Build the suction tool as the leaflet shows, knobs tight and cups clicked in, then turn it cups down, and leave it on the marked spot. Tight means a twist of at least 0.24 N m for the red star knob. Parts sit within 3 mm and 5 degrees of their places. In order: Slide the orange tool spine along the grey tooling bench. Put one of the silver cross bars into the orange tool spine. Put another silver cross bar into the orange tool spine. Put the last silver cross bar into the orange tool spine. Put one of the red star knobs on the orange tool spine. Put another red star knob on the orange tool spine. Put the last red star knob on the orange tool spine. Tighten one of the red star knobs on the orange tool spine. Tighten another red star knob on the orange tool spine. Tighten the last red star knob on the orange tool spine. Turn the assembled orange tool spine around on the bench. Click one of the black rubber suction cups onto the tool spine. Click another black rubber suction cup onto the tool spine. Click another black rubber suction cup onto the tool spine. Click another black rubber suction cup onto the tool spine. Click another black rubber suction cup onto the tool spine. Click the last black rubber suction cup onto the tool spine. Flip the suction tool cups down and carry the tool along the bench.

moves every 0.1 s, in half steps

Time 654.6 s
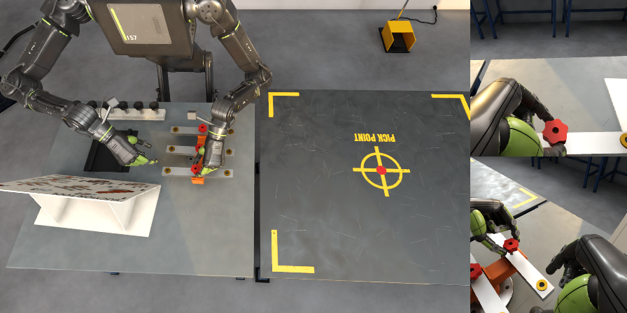C563 R428700352551582526546500411029t515516624i515577625m506544574r490540566l479539560e324669397 L462714344444582487478501597017t516476624i515435626m507455563r490457556l478458551e518705436

L501500501t500480495i503520494
Lt501478494i504522492
L499500501
hold
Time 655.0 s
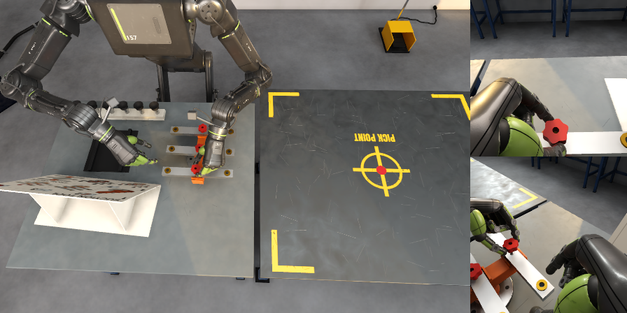C563 R428700352551582526546500411029t515516624i515577625m506544574r490540566l479539560e324669397 L462714344444582487478500597017t516476624i515435626m507455563r490457556l478458551e518705436

Lt500479494i503522493
hold
hold
L499502501
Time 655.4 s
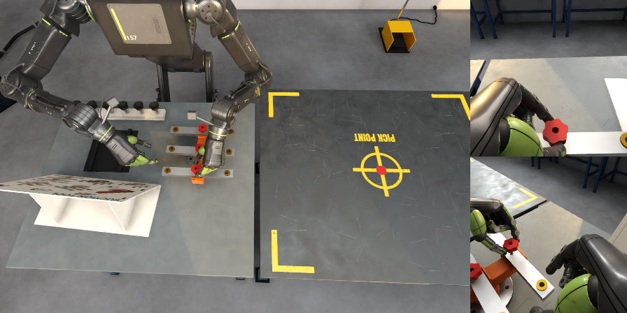C563 R428700352551582526546500411029t515516624i515577625m506544574r490540566l479539560e324669397 L462714344444582487478501597016t515476624i515435626m507455563r490457556l478458551e518705436

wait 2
L499500501
hold
L499498501
L497496503
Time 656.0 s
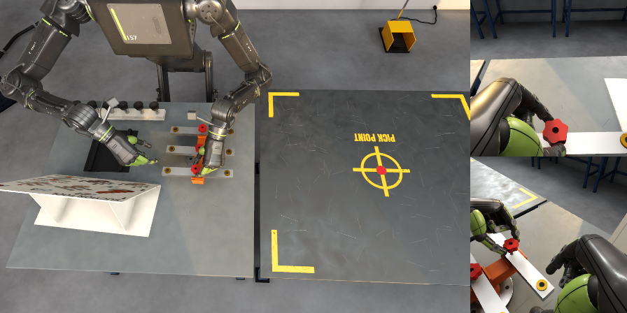C563 R428700352551582527546500411029t515516624i515577625m506544574r490540566l479539560e324669397 L462714344444582487478500597016t515476624i515435626m507455563r490457556l478458551e518705436

L499496504
L500500503t501485497i503517495
L500502503t501490498i502512497
L500502503
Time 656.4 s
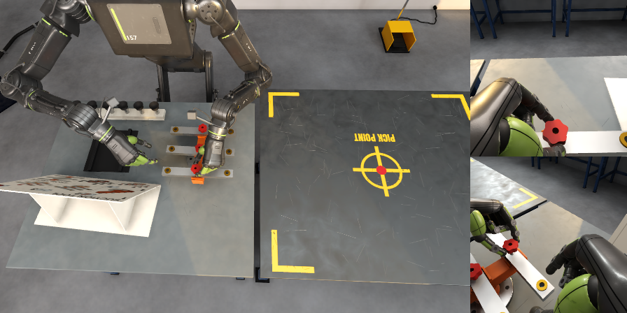C563 R428700352551582526546500411029t515516624i515577625m506544574r490540566l479539560e324669397 L462714344444582487478500597017t514477624i515435626m507455563r490457556l478458551e518705436

L500502500i502511497
L500502500
L499502501
L499502501
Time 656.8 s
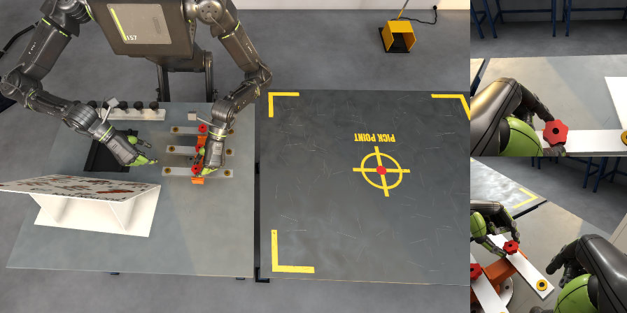C563 R428700352551582527546500411029t515516624i515577625m506544574r490540566l479539560e324669397 L462715344444582487478500597018t514477624i516435626m507455563r490457556l478458551e518705437

L499502501
L499504501
L499504501
L499504501
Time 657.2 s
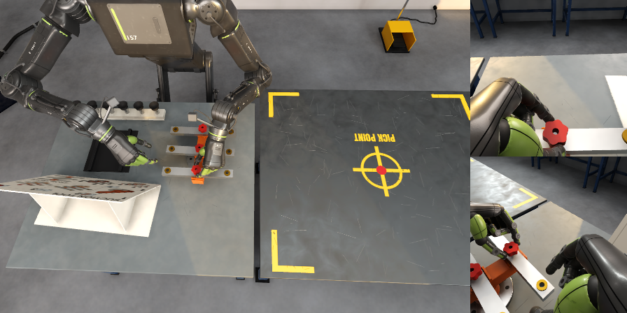C563 R428700352551582526546500411029t515516624i515577625m506544574r490540566l479539560e324669397 L462716344444582487478500597018t514477624i516435626m507455563r490457556l478458551e518705437

L499502501t502487498i501512497
L499504501t502485497i501514496
Lt502483496i502516495
L499506501t502481495i503517494
